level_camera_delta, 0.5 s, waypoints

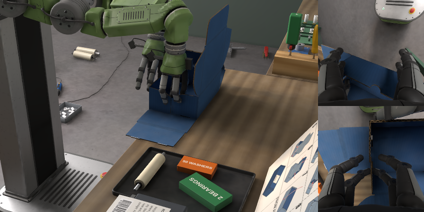R 52 598 1199, 1 100 0, 41 0 91, 33, tips 18 -25 146, 18 25 147, -18 8 143, -18 -6 143. L -26 614 1327, -14 94 -31, 22 34 91, 126, tips 19 74 147, 18 -74 147, -18 -75 146, -18 74 147. Base. Camera 1409, 0 46 89, 100 -1 0

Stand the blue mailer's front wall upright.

R499501500500500500470t500522496i500484496m500487494r500513494 L500500500500499500500t500500500i500501500m500502500r500499499 B500500500
